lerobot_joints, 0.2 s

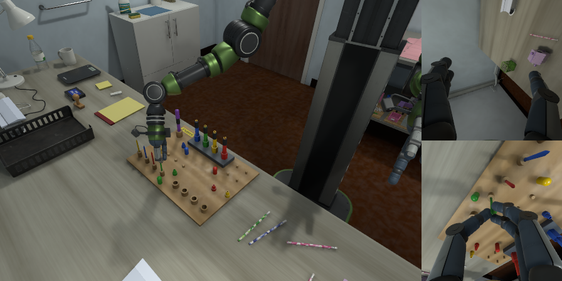R joints 28 28 46 41 -62 98, 603 -425 100, 0 0 -100, -79 -62 0, 0, tips 0 -8 145, 12 8 146, -12 4 146. L joints 0 -3 132 0 -110 0, 546 222 406, 86 0 -51, -51 0 -86, 126, tips 0 75 145, 12 -74 147, -12 -74 147. Torso joints 777. Base. Camera 1047 142 775, -60 -46 -65, -60 80 -1
{"right_j1.pos": 27.9, "right_j2.pos": 27.8, "right_j3.pos": 46.3, "right_j4.pos": 41.3, "right_j5.pos": -62.5, "right_j6.pos": 97.9, "right_grip.pos": 0, "right_thumb_x.pos": 0.0, "right_thumb_y.pos": -7.6, "right_thumb_z.pos": 144.7, "right_index_x.pos": 11.5, "right_index_y.pos": 8.2, "right_index_z.pos": 146.5, "right_middle_x.pos": -11.5, "right_middle_y.pos": 3.8, "right_middle_z.pos": 145.6, "left_j1.pos": 0.3, "left_j2.pos": -2.9, "left_j3.pos": 132.4, "left_j4.pos": 0.1, "left_j5.pos": -110.2, "left_j6.pos": -0.2, "left_grip.pos": 100, "left_thumb_x.pos": 0.0, "left_thumb_y.pos": 75.2, "left_thumb_z.pos": 145.4, "left_index_x.pos": 11.5, "left_index_y.pos": -74.1, "left_index_z.pos": 146.5, "left_middle_x.pos": -11.5, "left_middle_y.pos": -74.1, "left_middle_z.pos": 146.5, "t1.pos": 777.3, "forward.pos": 0.0, "left.pos": 0.0, "turn_left.pos": 0.0}

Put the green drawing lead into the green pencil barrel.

{"right_j1.pos": 27.9, "right_j2.pos": 25.9, "right_j3.pos": 53.6, "right_j4.pos": 39.7, "right_j5.pos": -66.6, "right_j6.pos": 101.8, "right_grip.pos": 0, "right_thumb_x.pos": 0.0, "right_thumb_y.pos": -5.5, "right_thumb_z.pos": 143.7, "right_index_x.pos": 11.5, "right_index_y.pos": 4.6, "right_index_z.pos": 145.7, "right_middle_x.pos": -11.5, "right_middle_y.pos": 2.9, "right_middle_z.pos": 145.2, "left_j1.pos": 0.3, "left_j2.pos": -2.9, "left_j3.pos": 132.4, "left_j4.pos": 0.1, "left_j5.pos": -110.2, "left_j6.pos": -0.2, "left_grip.pos": 100, "left_thumb_x.pos": 0.0, "left_thumb_y.pos": 75.2, "left_thumb_z.pos": 145.4, "left_index_x.pos": 11.5, "left_index_y.pos": -74.1, "left_index_z.pos": 146.5, "left_middle_x.pos": -11.5, "left_middle_y.pos": -74.1, "left_middle_z.pos": 146.5, "t1.pos": 777.3, "forward.pos": 0.2, "left.pos": 0.0, "turn_left.pos": 0.0}
